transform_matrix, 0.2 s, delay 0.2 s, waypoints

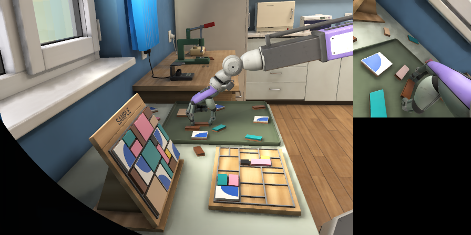R 790 1 801, 0 0 -100, 100 1 0, 49, tips 15 16 123, 24 80 123, 7 79 124, -8 31 78, -18 32 70. Base. Camera 777 1093 1205, 9 -94 -33, -100 -8 -4
matrix: -0.011 1.000 -0.001 0.790 1.000 0.011 0.005 0.001 0.005 -0.001 -1.000 0.801; gripper: 0.049; thumb: 0.015 0.016 0.123; index: 0.024 0.080 0.123; middle: 0.007 0.079 0.124; ring: -0.008 0.031 0.078; little: -0.018 0.032 0.070
base: 0.000 0.000 0.000

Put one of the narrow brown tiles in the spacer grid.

matrix: 0.000 1.000 0.005 0.790 1.000 0.000 0.001 0.001 0.001 0.005 -1.000 0.809; gripper: 0.033; thumb: 0.015 0.025 0.120; index: 0.023 0.073 0.123; middle: 0.007 0.075 0.123; ring: -0.008 0.030 0.074; little: -0.016 0.031 0.066
